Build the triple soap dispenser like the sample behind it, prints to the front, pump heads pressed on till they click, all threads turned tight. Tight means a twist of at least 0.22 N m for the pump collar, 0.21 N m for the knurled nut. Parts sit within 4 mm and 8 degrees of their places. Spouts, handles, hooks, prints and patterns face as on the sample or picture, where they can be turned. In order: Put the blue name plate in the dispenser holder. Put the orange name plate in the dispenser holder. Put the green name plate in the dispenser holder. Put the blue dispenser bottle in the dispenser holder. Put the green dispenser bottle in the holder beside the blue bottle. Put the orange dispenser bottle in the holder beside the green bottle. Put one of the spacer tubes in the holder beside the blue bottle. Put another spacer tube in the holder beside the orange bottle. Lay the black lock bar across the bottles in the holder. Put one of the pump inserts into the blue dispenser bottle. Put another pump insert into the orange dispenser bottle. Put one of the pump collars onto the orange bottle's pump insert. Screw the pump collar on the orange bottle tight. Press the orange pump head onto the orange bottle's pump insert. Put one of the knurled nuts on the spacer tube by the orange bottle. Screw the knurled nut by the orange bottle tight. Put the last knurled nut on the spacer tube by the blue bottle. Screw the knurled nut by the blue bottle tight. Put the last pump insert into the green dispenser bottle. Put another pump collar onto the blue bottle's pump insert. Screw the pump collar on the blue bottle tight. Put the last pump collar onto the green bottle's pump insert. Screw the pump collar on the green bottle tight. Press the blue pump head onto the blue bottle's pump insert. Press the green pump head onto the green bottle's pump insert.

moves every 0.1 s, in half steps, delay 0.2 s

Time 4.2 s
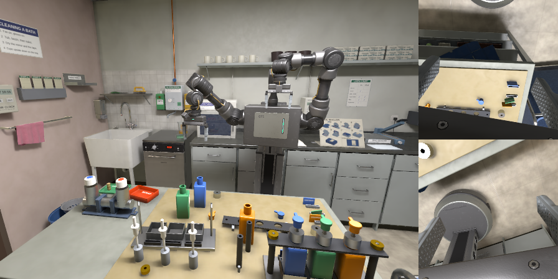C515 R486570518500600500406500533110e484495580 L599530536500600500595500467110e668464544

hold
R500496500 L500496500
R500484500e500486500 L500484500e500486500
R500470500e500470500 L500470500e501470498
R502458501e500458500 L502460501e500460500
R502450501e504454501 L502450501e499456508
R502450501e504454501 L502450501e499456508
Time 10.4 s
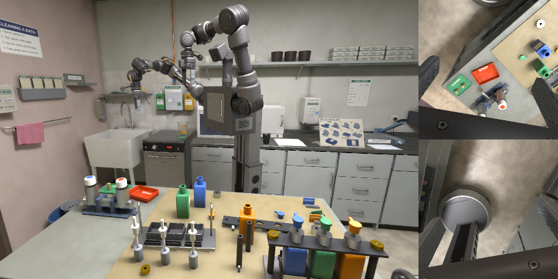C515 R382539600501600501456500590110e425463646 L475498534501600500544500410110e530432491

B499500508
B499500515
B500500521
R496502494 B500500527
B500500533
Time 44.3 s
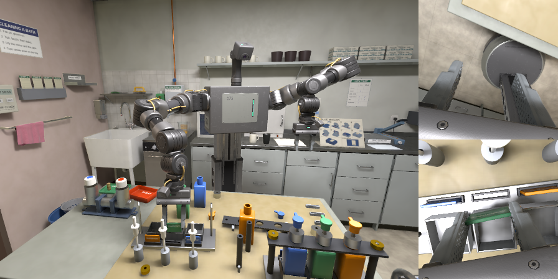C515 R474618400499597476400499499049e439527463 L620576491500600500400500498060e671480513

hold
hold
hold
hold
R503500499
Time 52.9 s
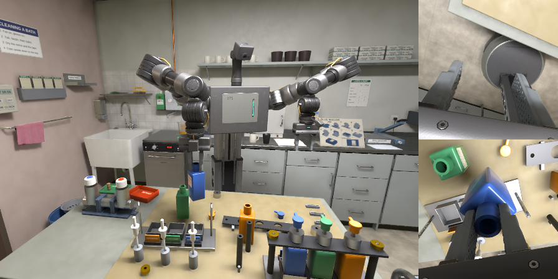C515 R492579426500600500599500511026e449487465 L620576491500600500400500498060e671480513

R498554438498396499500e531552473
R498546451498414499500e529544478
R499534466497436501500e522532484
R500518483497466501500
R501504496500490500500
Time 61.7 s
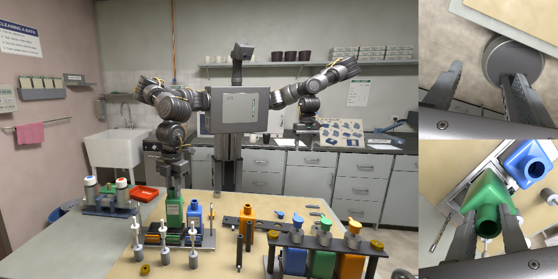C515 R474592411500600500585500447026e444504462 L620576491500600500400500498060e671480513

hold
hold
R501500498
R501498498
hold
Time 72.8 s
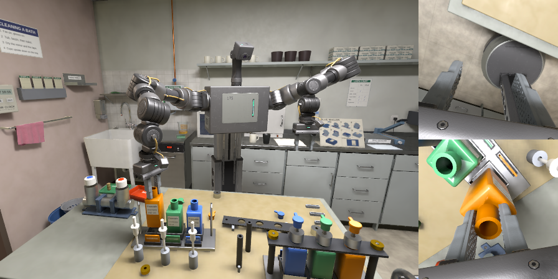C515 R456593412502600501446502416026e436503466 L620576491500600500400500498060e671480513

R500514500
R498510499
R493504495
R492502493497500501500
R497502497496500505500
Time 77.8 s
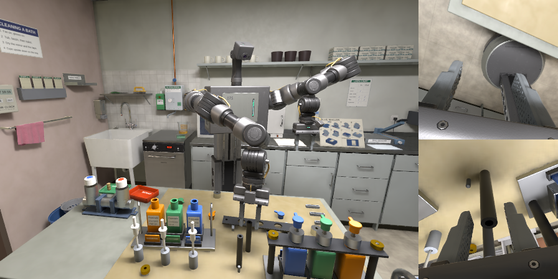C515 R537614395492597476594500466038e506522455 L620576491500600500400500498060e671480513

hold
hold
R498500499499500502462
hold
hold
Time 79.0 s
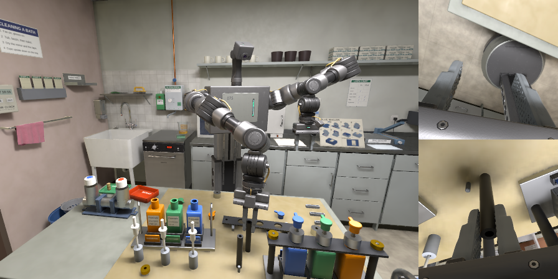C515 R537615395491597476594500466017e507524456 L620576491500600500400500498060e671480513

R480422510501498498500
R461416520501494498500
R440408528500492500500
R424404535500492500500
R419408538502492501500
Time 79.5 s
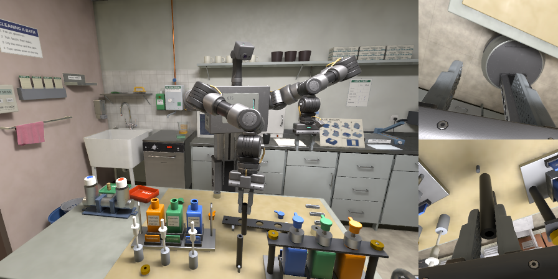C515 R529595399492596474595500470017e491506454 L620576491500600500400500498060e671480513

R419414540502490501500e401426523
R431438535502492501500
R446460528502494501500
R470482513
R490496503
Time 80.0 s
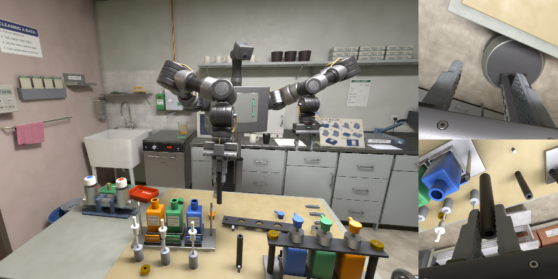C515 R510575408494596474597500477017e467490459 L620576491500600500400500498060e671480513

hold
hold
R493504502
R484508505
R482512502
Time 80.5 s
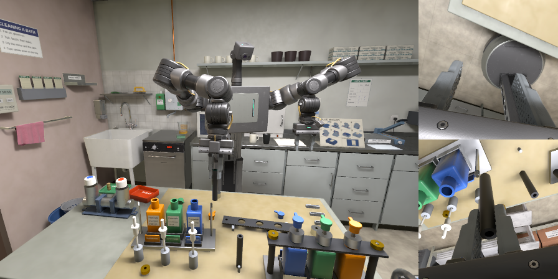C515 R509575408494597475597500477017e465490459 L620576491500600500400500498060e671480513

R489512501
R496514501
R499516502
R495516502499500497500
R491516501498500493500
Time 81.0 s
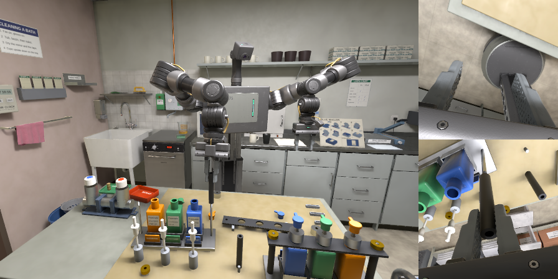C515 R506579409494597475597500477017e462492459 L620576491500600500400500498060e671480513

R493518502
R497522501
R503524499501500504500
R507526498501500509500
R506538500
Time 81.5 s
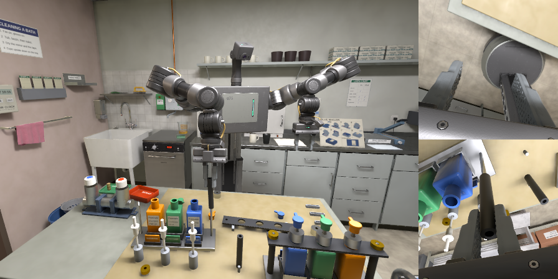C515 R505584409497597474597497478017e460496458 L620576491500600500400500498060e671480513

R502550501
R498566499500500500500
R498574499
R500576500e510544491
R500570500e513538492
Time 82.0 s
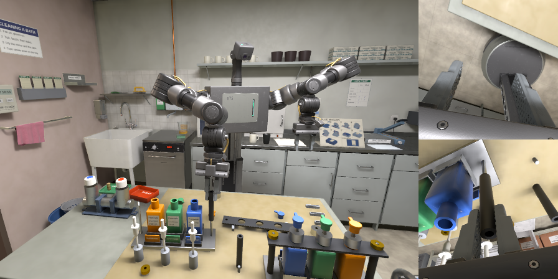C515 R506600409494597475597500478017e464506455 L620576491500600500400500498060e671480513

R500550500e508532494
R499532502
R499514502
R500504500
hold
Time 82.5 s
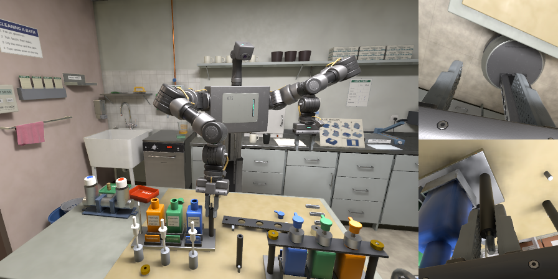C515 R506612409494597474597500478017e465513454 L620576491500600500400500498060e671480513

hold
R500500500500500500510
hold
hold
hold
R500496500
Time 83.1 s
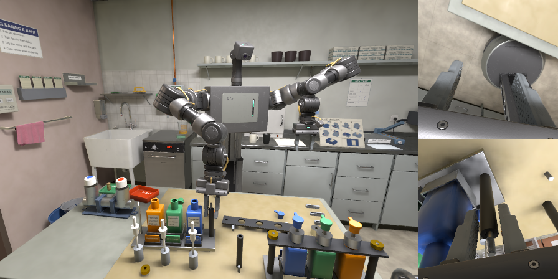C515 R506612409494597475597500478027e466513454 L620576491500600500400500498060e671480513

R500472500
R502446501
R506432494500496500500
R512432485500492500500
R521440471500488500500
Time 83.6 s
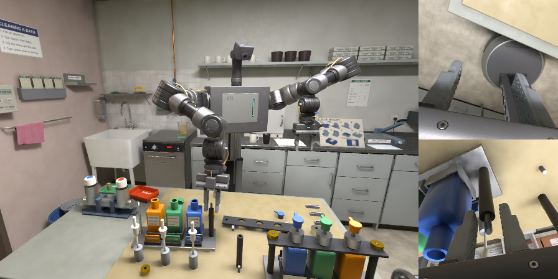C515 R506602408495597474598500479027e465507455 L620576491500600500400500498060e671480513

R531458458502484501511
R542486445502478501500
R549510432500472500500
R556532424500468500500
R559542421500468500500
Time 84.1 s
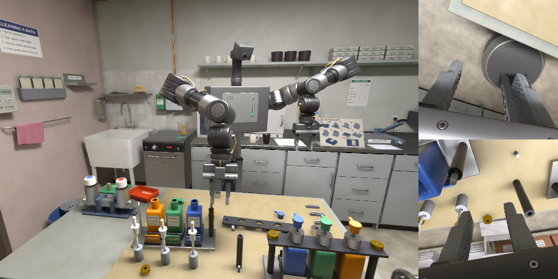C515 R516594396499597475600500497038e476505454 L620576491500600500400500498060e671480513

R548540434498472499500
R535530455496480499500
R517516476
R505506493497498501500
R498500499
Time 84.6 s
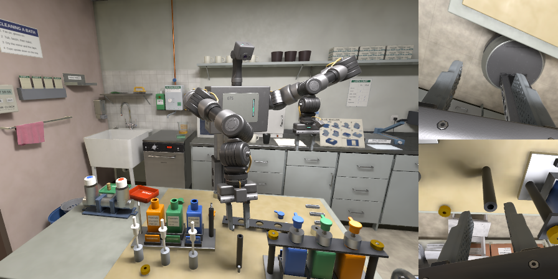C515 R527603381505597475598500518038e498518454 L620576491500600500400500498060e671480513

hold
R501502498
R502518494
R503534491
R503544492
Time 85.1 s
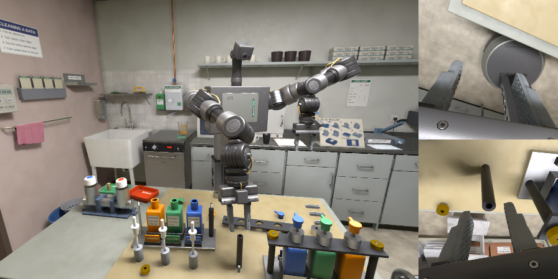C515 R527604380504597474598500518038e499520454 L620576491500600500400500498060e671480513

R501544496
R498538499
R500528500
R500512500
hold
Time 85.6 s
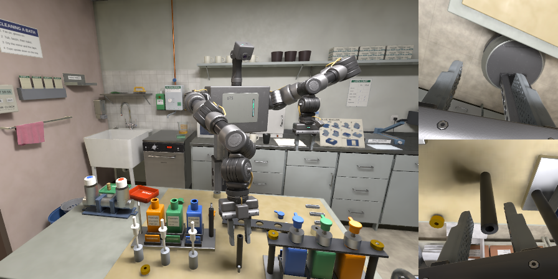C515 R527615379504597474598500518038e505530455 L620576491500600500400500498060e671480513

hold
R500500500500500500462
hold
hold
hold
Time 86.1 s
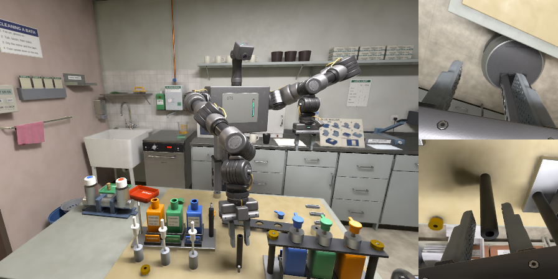C515 R527615379504597474598500518018e505531456 L620576491500600500400500498060e671480513

hold
hold
R500470500
R496442501
R480430508
R460434518
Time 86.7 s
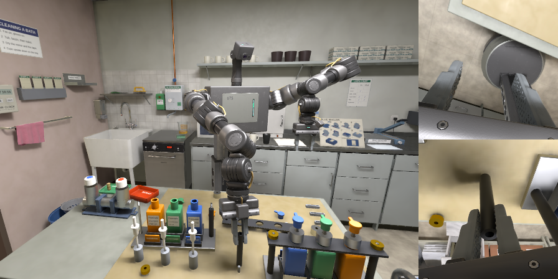C515 R527609379504596474598501518017e502525454 L620576491500600500400500498060e671480513

R433428528
R411426537501502498500
R396428542
R391430545503502499500
R393436546502502501500
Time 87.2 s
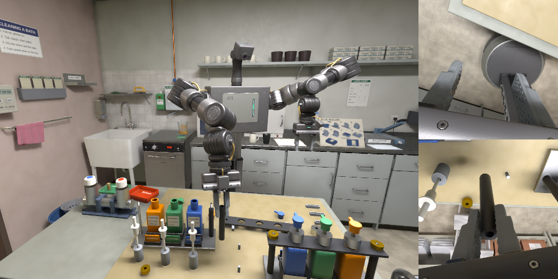C515 R511592385504596473599500517017e480508453 L620576491500600500400500498060e671480513

R391438545502502501500
R389444544502504501500
R384452547
R379462549
R377474549502502501500
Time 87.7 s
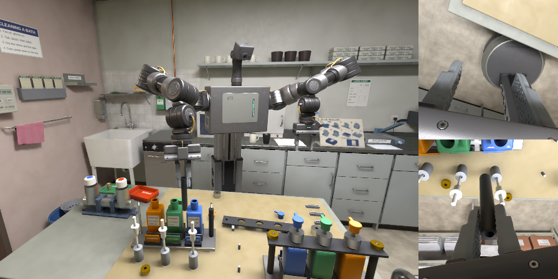C515 R478574399504596474599500515017e441493466 L620576491500600500400500498060e671480513

R380492547500504500500
R387508546
R411520537502502501500e441514547
R439524523
R471516511
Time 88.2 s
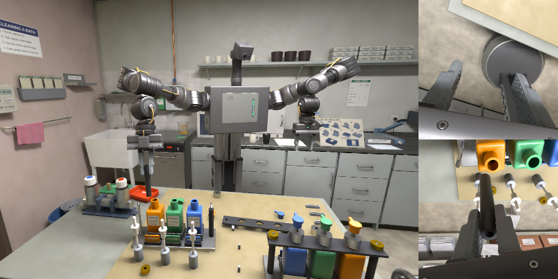C515 R448573411504596474599500513017e418495482 L620576491500600500400500498060e671480513

R492508504
hold
hold
R492502499
R485508501
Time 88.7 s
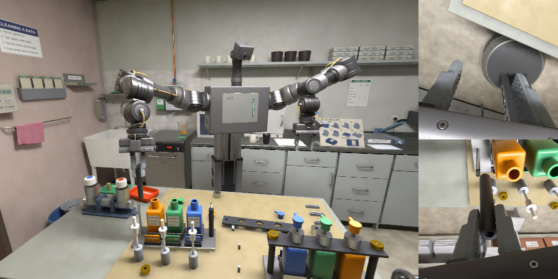C515 R444575412503597474599500513017e416496484 L620576491500600500400500498060e671480513

R485512501498502499500e490518503
R490512499e491522501
R496512499e496516499
R498514499
R496516501501500496500
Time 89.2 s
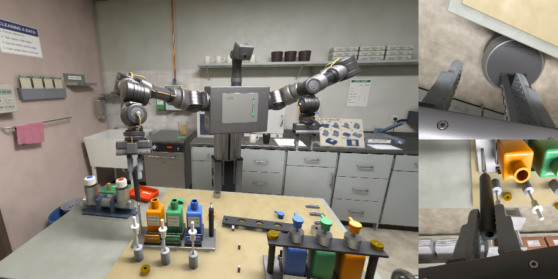C515 R441578412503596474599500512017e414500485 L620576491500600500400500498060e671480513

R491518501500500494500
R492520499499500496500
R496522499
R502524501500500506500
R506526500499500510500
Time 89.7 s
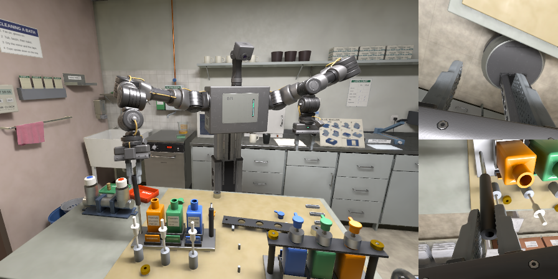C515 R440582412507596474599496512017e412502486 L620576491500600500400500498060e671480513

R504538499
R502552501
R500566500
R498574499e501544490
R500574500
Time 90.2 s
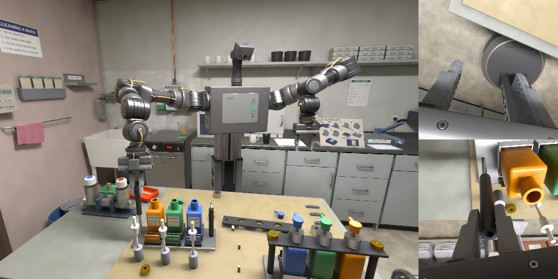C515 R441595412503597474599500512017e414508483 L620576491500600500400500498060e671480513

R500568500
R500552500
R499532502
R499516502
hold
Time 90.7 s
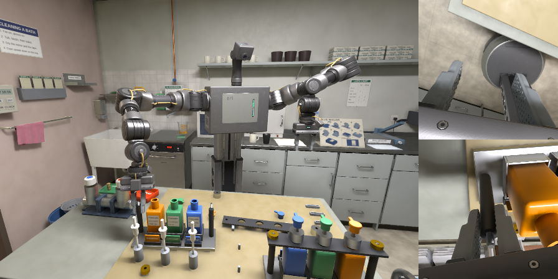C515 R441611412503596474599500512017e415517480 L620576491500600500400500498060e671480513

hold
hold
R498500499500500500510
hold
hold
hold
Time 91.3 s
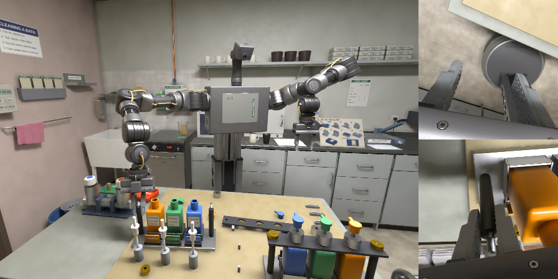C515 R441612412503596474599500512027e415517480 L620576491500600500400500498060e671480513

R502482501
R502450501
R504428501
R506422502500498500500
R525434502503492503500
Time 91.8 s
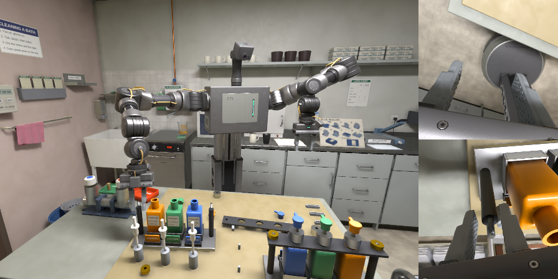C515 R441603412503596473599500512027e414513482 L620576491500600500400500498060e671480513

R555454506504482506500
R590470508506472508540e545468463
R619478511507464509540e561466451
R635484515509458511540e579468443
R638490516509458511533e590474440
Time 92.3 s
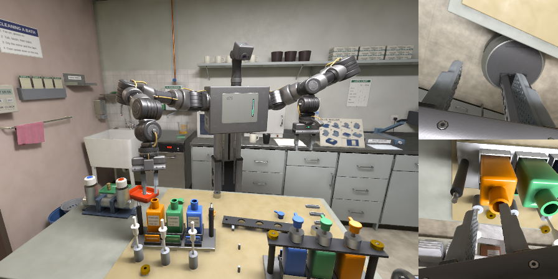C515 R459591414503597478595504532035e422505476 L620576491500600500400500498060e671480513

R638494516509458510500e598480443
R636498515510456508500e602486449
R636506515509456505500e609492453
R635516515509456505500
R635528515509456505500
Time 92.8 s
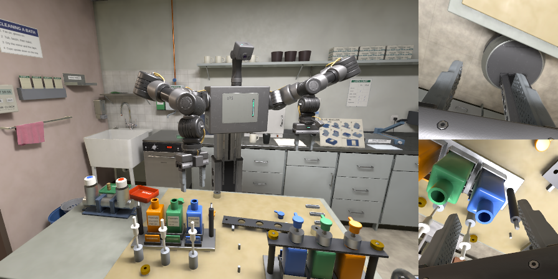C515 R497590419501599487573508568068e450500461 L620576491500600500400500498060e671480513

R632540516509458505500
R626554514508460503500
R618568513508462503500
R606580511508466503500
R596590510506468502500
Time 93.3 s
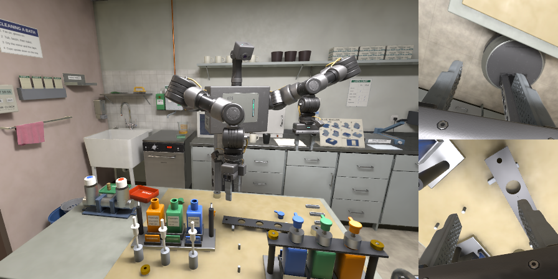C515 R532603423500600496541504591068e484508453 L620576491500600500400500498060e671480513

R580586508504474499500
R557570507503482499500
R533546503500490500500
R513520500
R500504500
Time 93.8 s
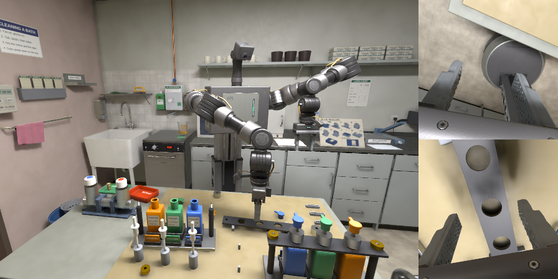C515 R552622425499600500521500598068e507523456 L620576491500600500400500498060e671480513

hold
hold
hold
R504520499500498500500
R509542499
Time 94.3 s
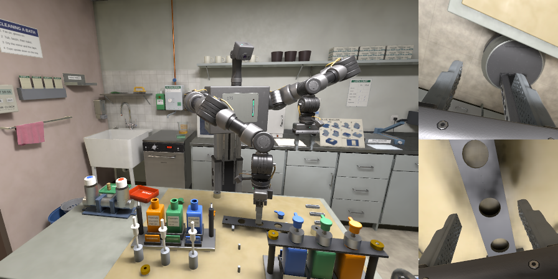C515 R552623425500600500521500598068e507524456 L620576491500600500400500498060e671480513

R508544501
R503532499
R500518500
hold
hold
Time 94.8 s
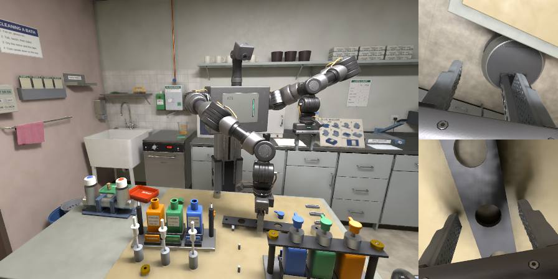C515 R553632424499600500520500598068e511531457 L620576491500600500400500498060e671480513

R500498500501500498460
R500498500501500498460
R500500500500500500460
R500500500500500500460
R500500500500500500460
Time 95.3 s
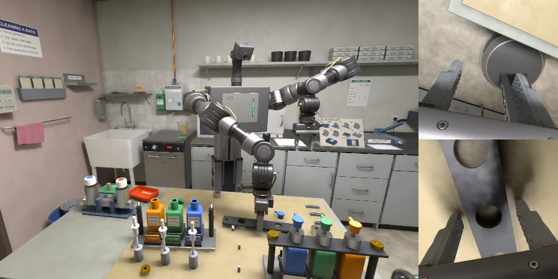C515 R553632424500600500520500598048e511531457 L620576491500600500400500498060e671480513

R500500500500500500490
R500500500500500500490
R499500502500500500490
hold
R500500500
hold
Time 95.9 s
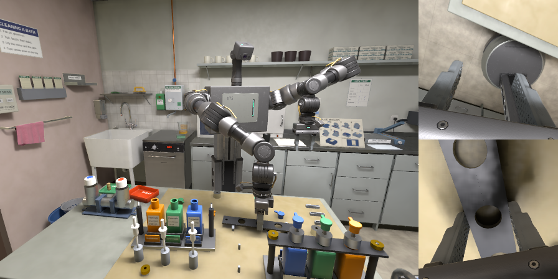C515 R553632424500600500520500598047e511531457 L620576491500600500400500498060e671480513

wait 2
R496478501
R487456502500498500500
R463444502
R435442505500496500500
R411438505500494500500e404436484
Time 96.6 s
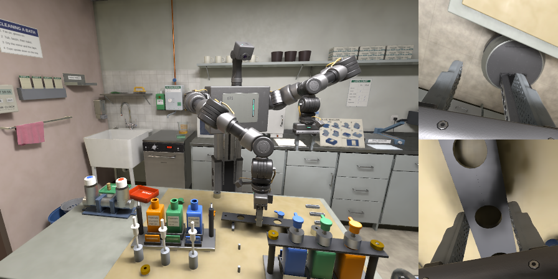C515 R550624425500600500519500598047e505524455 L620576491500600500400500498060e671480513

R397436505502492501500e400434491
R394438508502492501500e392440499
R392438507500494500500e394440508
R392438507502494501500
R392438507502492501500
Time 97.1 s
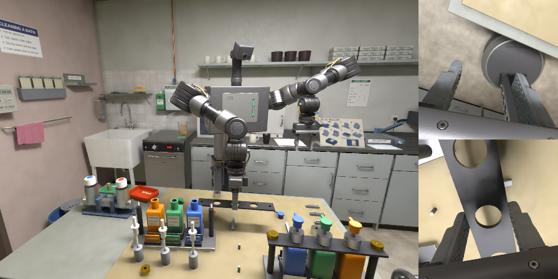C515 R523608426500600499512501599047e476507453 L620576491500600500400500498060e671480513

R394442508502492501500
R398448507500494500500e407468531
R418460504500494500500e423488526
R440470502e449492520
R470486502e475498510
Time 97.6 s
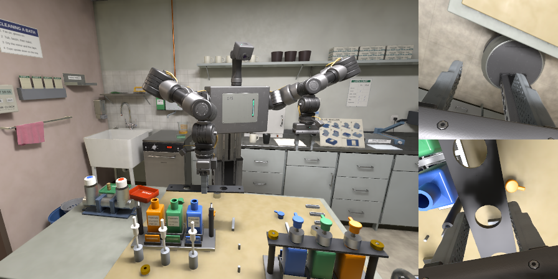C515 R496593428501600500506500600047e450497461 L620576491500600500400500498060e671480513

hold
hold
R503498499
hold
hold
